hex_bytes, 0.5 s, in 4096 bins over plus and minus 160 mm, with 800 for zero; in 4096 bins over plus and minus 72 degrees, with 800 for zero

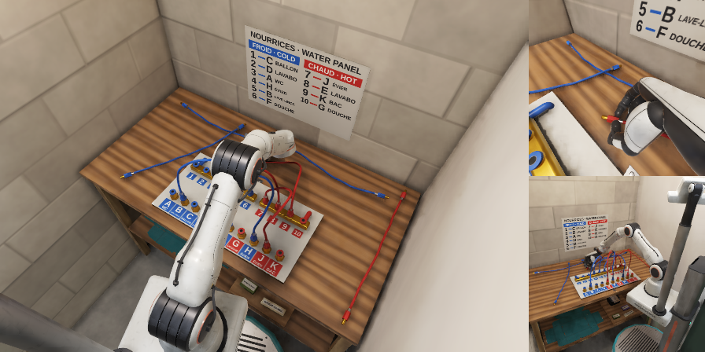R -70 1111 893, -49 87 -9, 13 18 98, 0, tips 24 50 155, 26 81 157, 9 61 96, -14 57 85, -30 57 77. Base. Camera 1124, 0 80 59, 100 0 0

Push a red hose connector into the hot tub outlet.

6A16A43A07AC835823FED80580E7FA8047EA7F980181D7C57F88197CA7F58167CD800800800
